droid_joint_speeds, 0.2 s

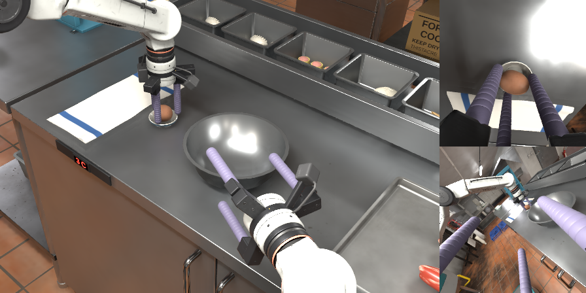R joints 138 99 39 128 -8 -36 99, 529 -219 237, 46 89 -7, 88 -44 16, 116. L joints 119 -2 2 58 18 -71 136, 768 199 33, 0 0 -100, -93 -38 0, 54. Torso joints 717. Camera 29 -589 799, 60 49 -63, 65 -76 2

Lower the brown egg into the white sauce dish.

[0.00, 0.01, 0.00, 0.00, 0.00, 0.00, 0.00, 0.00, 0.03, 0.00, 0.00, 0.02, 0.00, -0.01, 0.00, 0.54, 0.000]
